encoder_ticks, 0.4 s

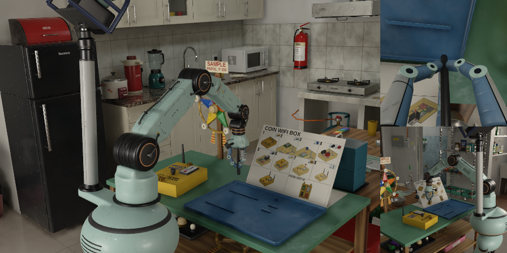R joints -4 48 74 -1 53 -59, 603 47 121, -2 0 -100, 44 90 -1, 7, tips 0 -10 146, 11 6 146, -9 5 146. Torso joints 313. Base. Camera -834 -1097 804, 68 69 -26, 70 -71 -5
1997,2600,2894,2041,2653,1374,7,0,-10,146,11,6,146,-9,5,146,313,0,0,2048

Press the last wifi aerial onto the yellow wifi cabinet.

1880,2638,2820,2035,2688,1466,17,0,10,133,-16,-9,125,18,-10,125,313,0,0,2048
